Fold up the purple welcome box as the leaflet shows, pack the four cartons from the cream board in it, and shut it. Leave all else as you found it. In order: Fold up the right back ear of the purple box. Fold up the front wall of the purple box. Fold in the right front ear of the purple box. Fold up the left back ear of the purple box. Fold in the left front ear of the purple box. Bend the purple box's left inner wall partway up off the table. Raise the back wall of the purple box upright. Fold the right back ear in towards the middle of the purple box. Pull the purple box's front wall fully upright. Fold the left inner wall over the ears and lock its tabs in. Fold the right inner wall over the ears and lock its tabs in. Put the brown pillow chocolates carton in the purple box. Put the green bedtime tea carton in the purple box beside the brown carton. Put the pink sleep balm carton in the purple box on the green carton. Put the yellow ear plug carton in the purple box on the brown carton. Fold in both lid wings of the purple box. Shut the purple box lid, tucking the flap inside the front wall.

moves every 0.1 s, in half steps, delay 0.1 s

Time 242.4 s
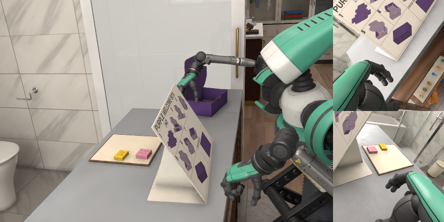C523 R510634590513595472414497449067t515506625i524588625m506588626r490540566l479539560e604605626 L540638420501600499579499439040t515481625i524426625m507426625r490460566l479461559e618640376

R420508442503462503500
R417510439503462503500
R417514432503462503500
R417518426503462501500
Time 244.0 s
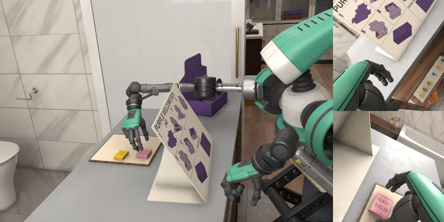C523 R465651526524597493469501405067t515506625i524588625m506588626r490540566l479539560e535614583 L540638420501600499579499439040t515481625i524426625m507426625r490460566l479461559e618640376

hold
R502498499500500500500
hold
R499508503500502500500t500504500i500495500m500495500e501496504
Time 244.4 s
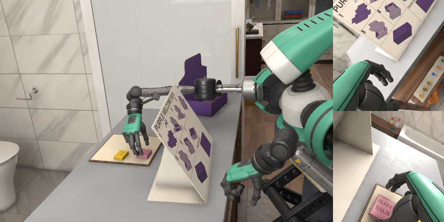C523 R465652525523597492469500405067t515506625i524588625m506588626r490540566l479539560e535615583 L540638420501600499579499439040t515481625i524426625m507426625r490460566l479461559e618640376

R499524509500506500500
R499530511500506500500t500504500m500495499
R500524506500504500500t500504500i500495500m500494499
R501512502t500504500i500495500m500495500
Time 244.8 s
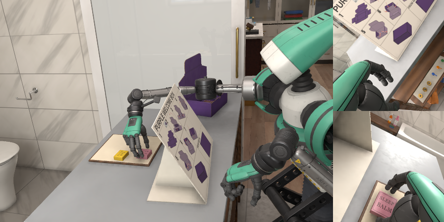C523 R465657527523597492466500406058t515510625i524583625m506583625r490540566l479539560e536616585 L540638420501600499579499439040t515481625i524426625m507426625r490460566l479461559e618640376

Rt500504500i500495500m500495500
Rt500504500i500495500m500495500
Rt500504500i500495500m500495500
Rt500499500i500495500m500495500
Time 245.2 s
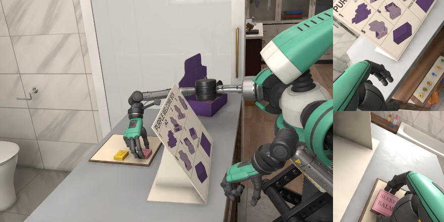C523 R465658527523597492465500406048t515514625i524577626m506577625r490540566l479539560e536616585 L540638420501600499579499439040t515481625i524426625m507426625r490460566l479461559e618640376

Rt500502500i500499500m500499500
Rt500508499i500498499m500498499r500500499l500501498
R501482502t501514498i499497499m500497498r500500497l501500497
R501452504i499496499
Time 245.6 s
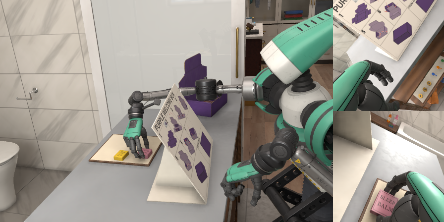C523 R465658527523597492465500406047t515514624i524576625m506576625r490540565l479539559e536616585 L540638420501600499579499439040t515481625i524426625m507426625r490460566l479461559e618640376

R505442528500502500500t501512499i499493500m500494499r500500497l501500497
R511456566500504500500i500493499m500493499r500500497
R517478598500506500500t500511499l500500497e534490558
R519490611500508500500r500500497l500500498e542492564
